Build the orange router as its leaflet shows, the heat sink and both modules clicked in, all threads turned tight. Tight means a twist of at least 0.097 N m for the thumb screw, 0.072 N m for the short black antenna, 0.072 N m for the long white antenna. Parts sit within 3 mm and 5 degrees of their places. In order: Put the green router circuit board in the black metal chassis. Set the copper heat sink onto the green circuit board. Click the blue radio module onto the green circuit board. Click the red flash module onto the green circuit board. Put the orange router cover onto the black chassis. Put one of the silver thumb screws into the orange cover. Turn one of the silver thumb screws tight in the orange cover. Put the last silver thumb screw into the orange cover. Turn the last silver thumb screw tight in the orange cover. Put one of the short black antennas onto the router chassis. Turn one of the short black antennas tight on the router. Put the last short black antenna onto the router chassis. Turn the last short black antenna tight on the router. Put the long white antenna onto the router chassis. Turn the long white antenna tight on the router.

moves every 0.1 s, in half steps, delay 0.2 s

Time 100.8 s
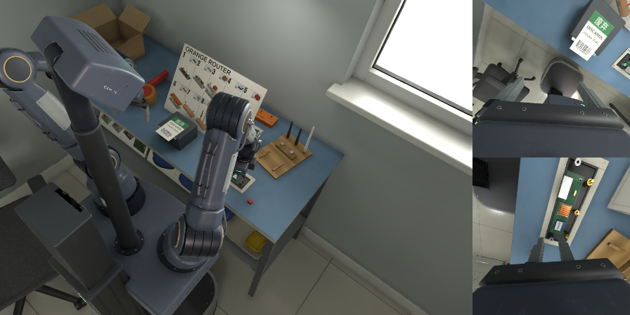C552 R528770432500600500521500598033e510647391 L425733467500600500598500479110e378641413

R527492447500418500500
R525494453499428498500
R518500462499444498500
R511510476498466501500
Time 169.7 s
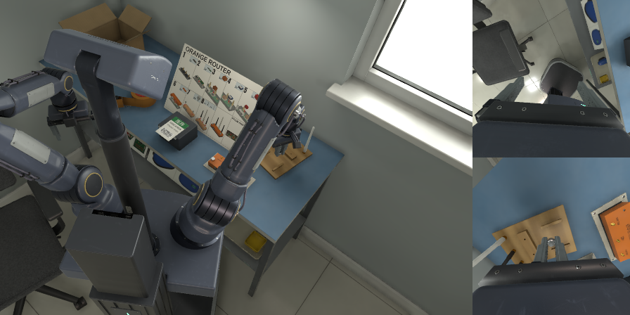C552 R564763459500600500412500452013e540650409 L386732441500600500595500531110e373642371

R452494462500408500500
R452494462498410501500
R452494462498410501500
R452494462500408500500
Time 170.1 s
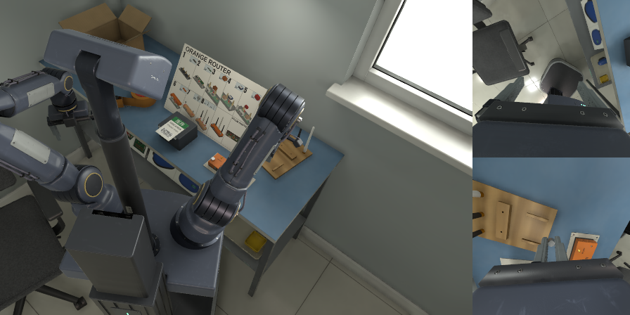C552 R553762451500600500463500407013e540646400 L386732442500600500595500531110e373642371

R452494462500408500500
R451492460500408500500
R451492460500408500500
R452496462500410500500
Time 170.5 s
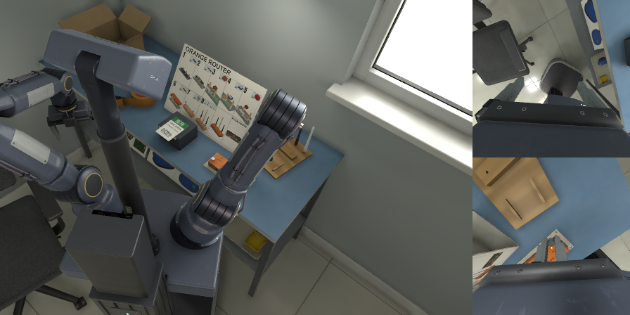C552 R542761443500600500531500405013e540644393 L386732442500600500595500531110e373642371

R456502464498414501500
R462518470498426501500
R470532476501444502500
R481538486501466502500
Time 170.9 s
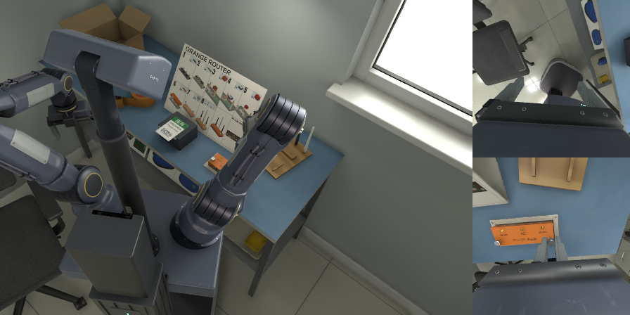C552 R532761435501600500583499444013e538642386 L386732441500600500595500531110e373642371

R494534494
R499526498500498500500
R499518498
R501510497
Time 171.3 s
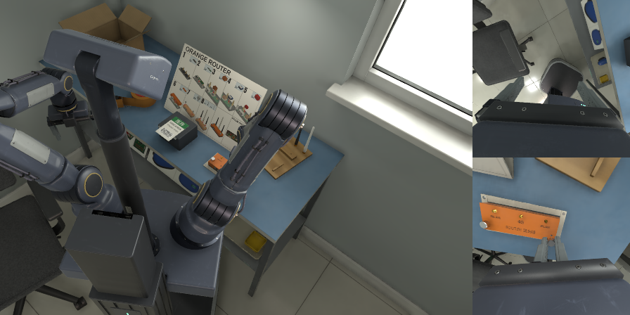C552 R529769433500600500593500462013e540644392 L386732441500600500595500531110e373642371

hold
hold
hold
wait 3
R500500500
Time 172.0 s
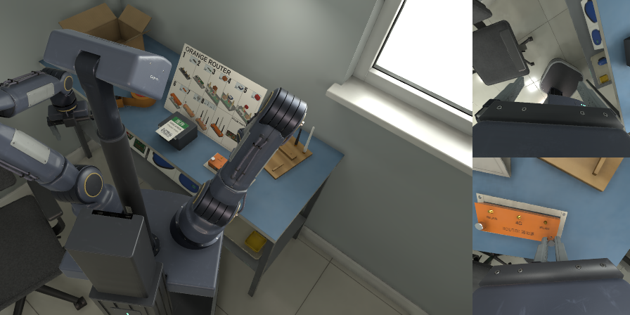C552 R529771433500600500593500462013e540645395 L386732441500600500595500531110e373642371

hold
R502500499
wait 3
R499502498
R499504498
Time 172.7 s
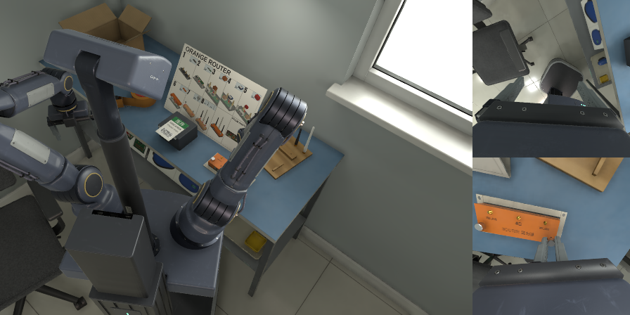C552 R529771433500600500593500462013e541645395 L386732441500600500595500531110e373642371

R499506498e494500513
R499508498
R499510498
R501510497
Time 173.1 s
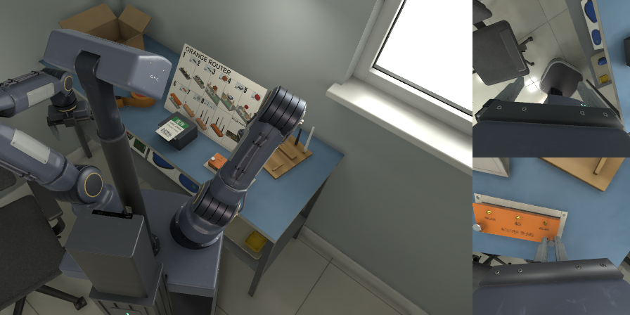C552 R529772433500600500593500462013e540645396 L386732441500600500595500531110e373641371

R502508499
hold
hold
hold
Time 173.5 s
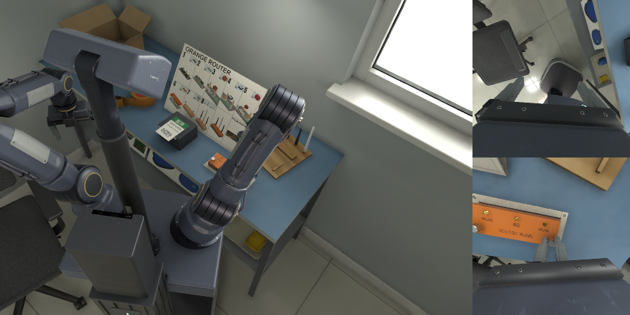C552 R529774433500600500593500462013e540645399 L386732441500600500595500531110e373641371

R502502499500546500505
R502502499500594500500
R501502497500612500500
R501502497500614500500
R501502497500618500500
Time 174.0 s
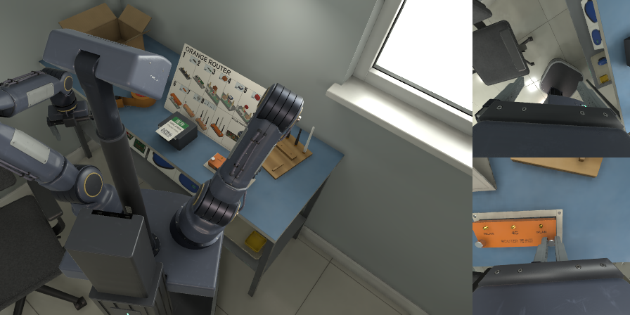C552 R529774433500600500575500433013e539645400 L386732441500600500595500531110e373641371

R501502497500616500500
R501502497500616500500
R501502497500616500500
R501502497500614500500
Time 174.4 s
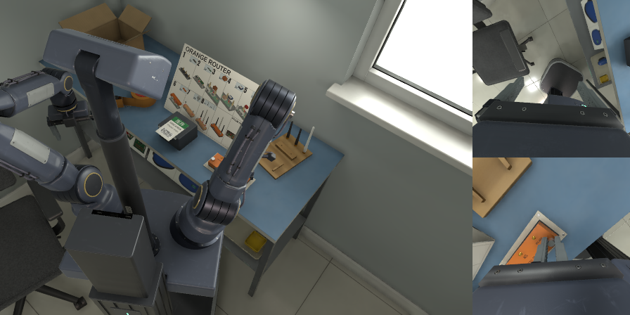C552 R530774433500600500500500400014e534644401 L386732441500600500595500531110e373641371

R501502497500616500500e463496517
R501502497500614500500
R499502498500618500500
R499502498500618500500
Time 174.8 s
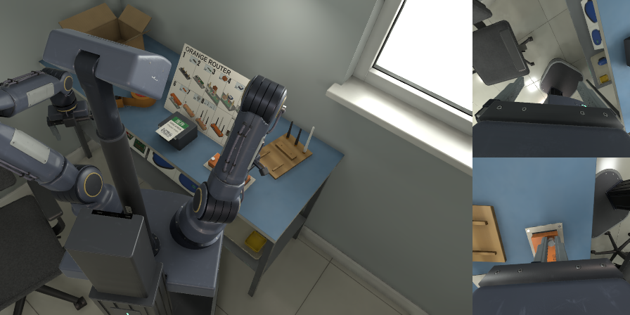C552 R529774432500600500425500433014e528642403 L386732441500600500595500531110e373641371

R499502498500618500500
R499502498500616500500
R499502498500614500500
R499502498500614500500
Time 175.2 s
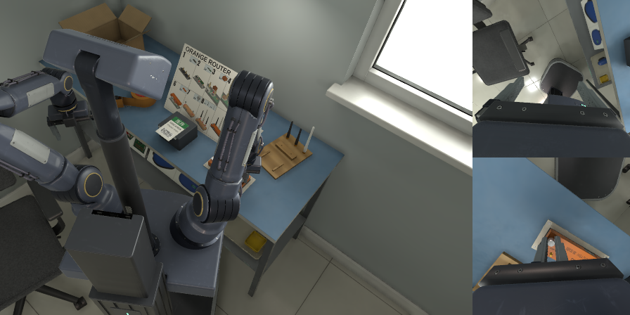C552 R529774432500600500401500514014e521642406 L386732441500600500595500531110e373641371

R499502498500614500500
R500502500500616500500
R500502500500614500500
R500502500500616500500e451510524
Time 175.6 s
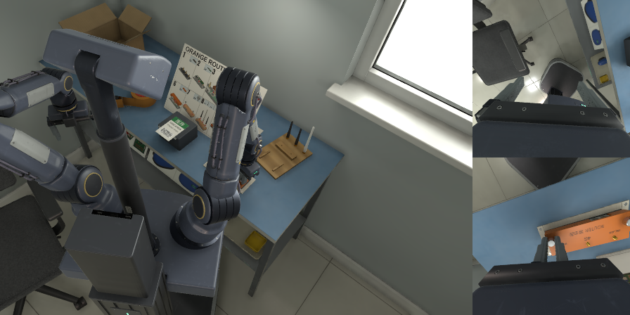C552 R529774433500600500445500583014e513642410 L386732441500600500595500531110e373641371

R500502500500616500500
R500502500500616500500
R502502499500616500500
R502502499500614500500
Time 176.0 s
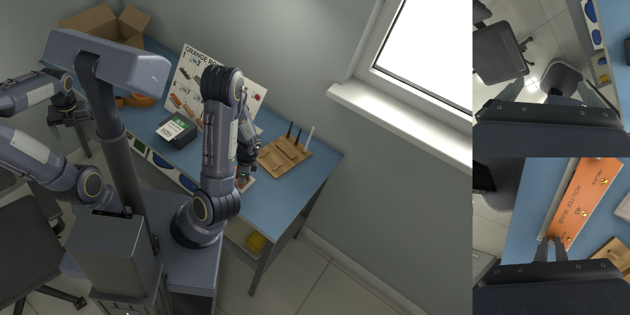C552 R529774433500600500526500597014e503644414 L386732441500600500595500531110e373641371

R502502499500618500500
R502502499500616500500
R502502499500616500500e436538530
R502502499500614500500
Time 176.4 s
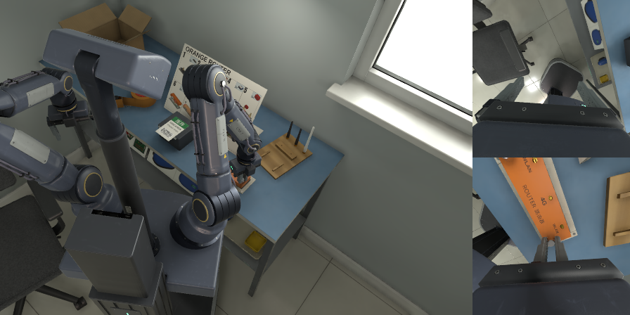C552 R529774433500600500590500544014e492648419 L386732441500600500595500531110e373641371

R502502499499616498500
R502502499499614498500
R502502499500608500510
R502502499500566500507
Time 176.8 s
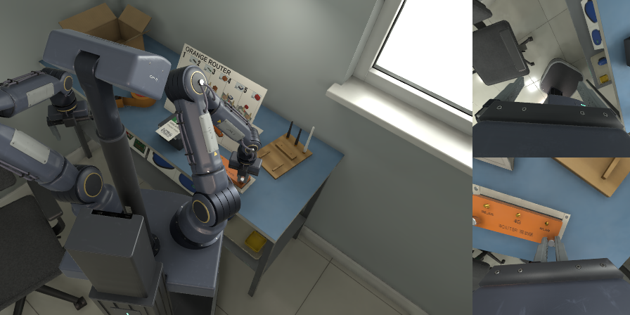C552 R529774433500600500592500461014e479656425 L386732442500600500595500531110e373642371

R502502499500526500500
hold
hold
hold
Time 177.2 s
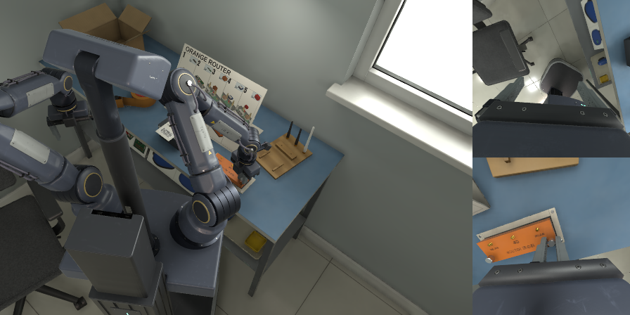C552 R529774433500600500562500421021e474661428 L386732442500600500595500531110e373642371

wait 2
R500500496500452500500
R500500496500402500500
R498498497500384500500
R499498498500380500500
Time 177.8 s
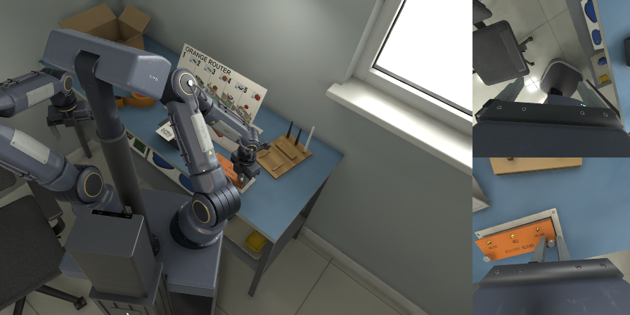C552 R529774433500600500572500431021e475660427 L386733442500600500595500531110e373642371

R502498499500382500500e552464478
R502500499501382502500
R501500497501380502500
R501498497500380500500
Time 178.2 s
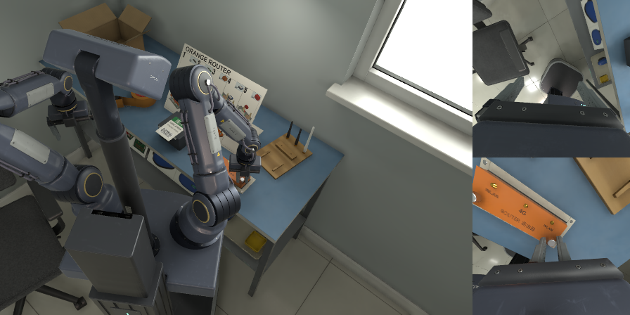C552 R529774433500600499600500510021e486651422 L386732442500600500595500531110e373641371

R499498498500380500500
R500500500500382500500
R502500499500382500500
R501498497500380500500
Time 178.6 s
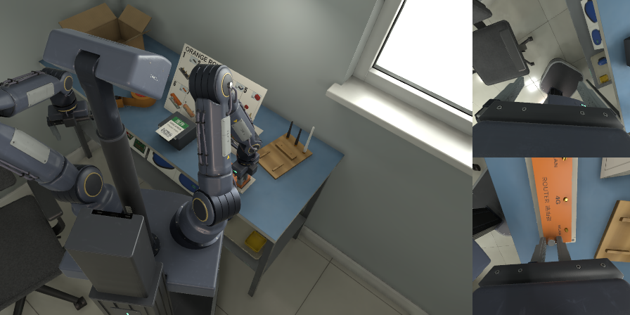C552 R529774433500600500555500584021e499645416 L386733441500600500595500531110e373641371

R501498497500380500500
R499498498500384500500
R499500498500384500500
R501500497500382500500
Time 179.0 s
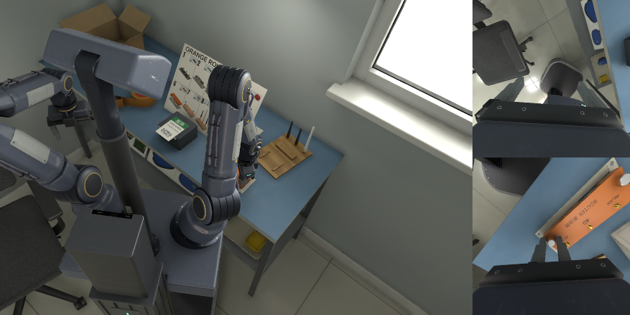C552 R529774433500600500468500595021e510643412 L386732441500600500595500531110e373641371

R501500497500382500500
R501498497500382500500
R501498497500384500500e527502487
R499498498500382500500
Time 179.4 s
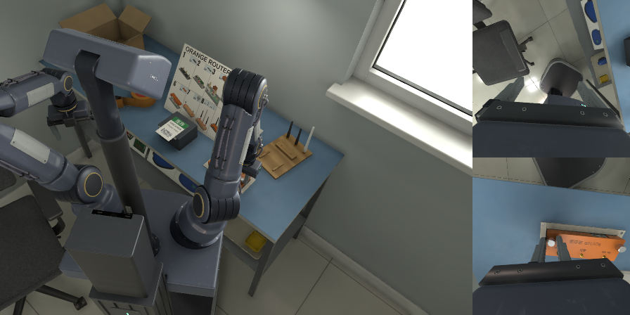C552 R529774433500600500407500536021e519642408 L386732442500600500595500531110e373641371

R500500500500380500500
R502500499500380500500
R502498499500382500500
R499498498500384500500
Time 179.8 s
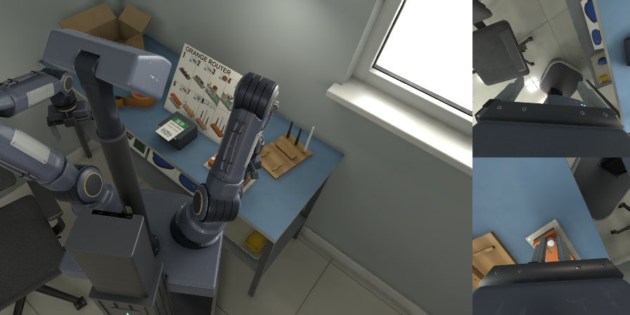C552 R529774433500600500413500451021e526642405 L386732441500600500595500531110e373641371

R499500498500384500500
R500500500502380499500
R502498499502382499500
R501498497500380500500
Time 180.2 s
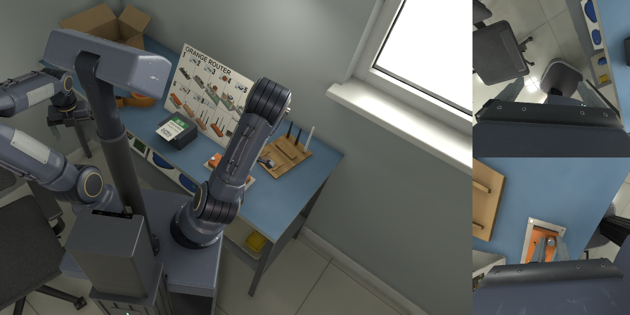C552 R529774433500600500483500401021e533644402 L386732441500600500595500531110e373641371

R499498498500382500500
R499500498500392500489
R499500498500430500500
hold
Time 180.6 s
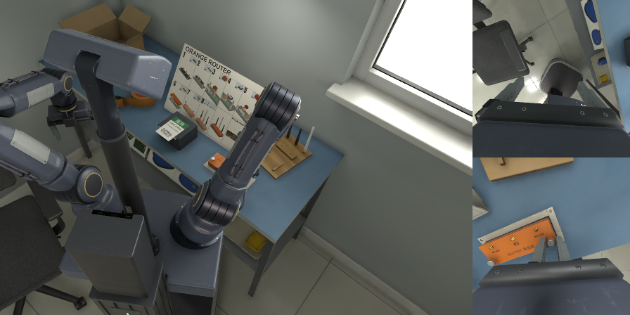C552 R529774433500600500565500424021e538645400 L386732441500600500595500531110e373641371

hold
hold
hold
R501498497500508500496
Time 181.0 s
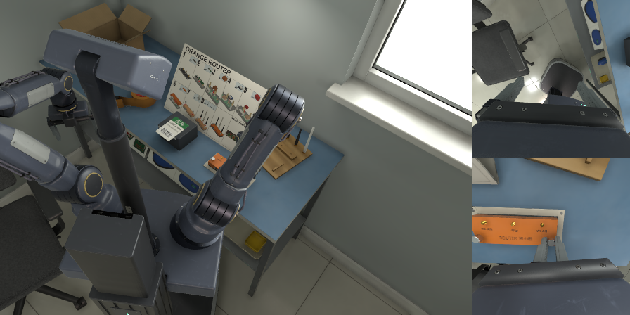C552 R529774433500600500585500448014e540646399 L386732441500600500595500531110e373641371

R501500497500548500505
R499500498500594500500e478494510
R500502500500616500500
R500502500500620500500
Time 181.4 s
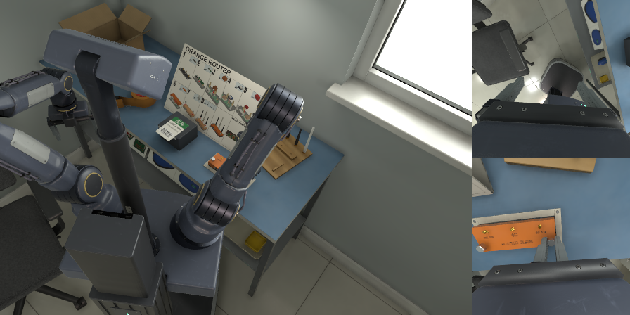C552 R529774433500600500571500429014e539645399 L386732441500600500595500531110e373641371

R500502500500618500500
R500504500500620500500
R502504499500620500500
R501504497500620500500e463496519
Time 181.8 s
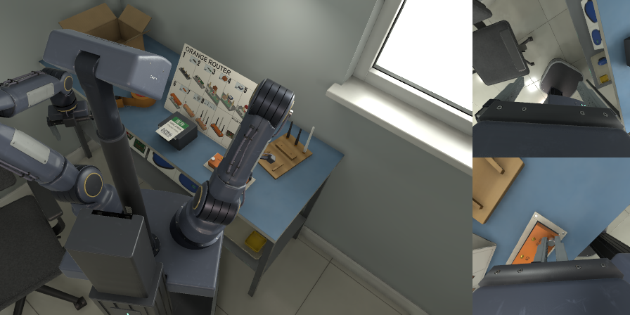C552 R529774433500600500490500401014e534644402 L386732441500600500595500531110e373641371

R501504497500618500500
R499504498500618500500
R501504497500620500500
R501504497500618500500
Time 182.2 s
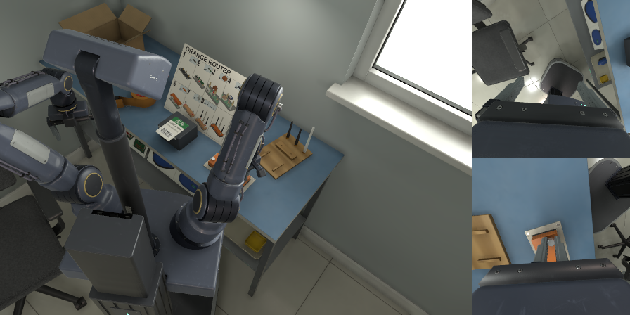C552 R529774433500600500416500445014e527643404 L386733441500600500595500531110e373641371

R501504497498618501500
R501504497498620501500
R501504497500620500500
R501504497500616500500
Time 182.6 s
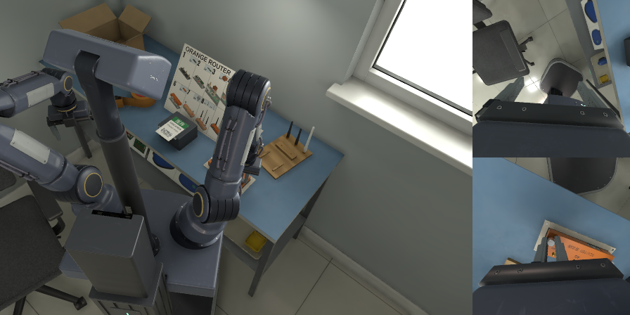C552 R529774433500600500405500531014e520642407 L386732441500600500595500531110e373642371

R501502497500620500500
R501502497498618501500
R499502498498618501500
R499502498500618500500
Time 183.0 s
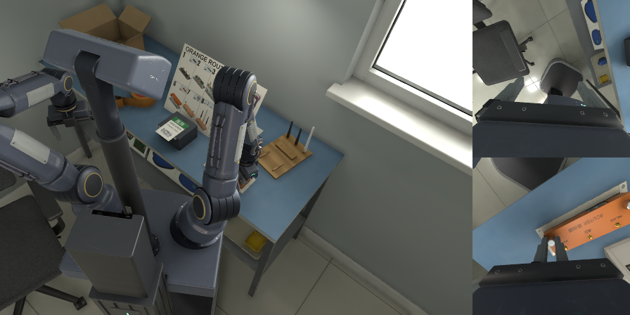C552 R529774433500600501464499593014e512643411 L386732441500600500595500531110e373642371

R501502497499620498500e440516529
R501502497500620500500
R501502497500620500500
R501502497500620500500
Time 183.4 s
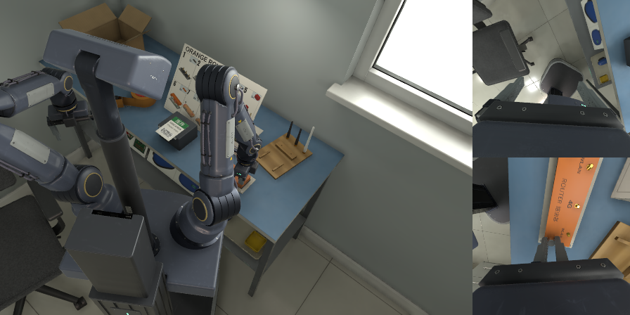C552 R529774433500600500548500588014e501645415 L386732442500600500595500531110e373641371

R502502499499618498500
R502502499499618498500
R502502499500618500500
R501502497500620500500
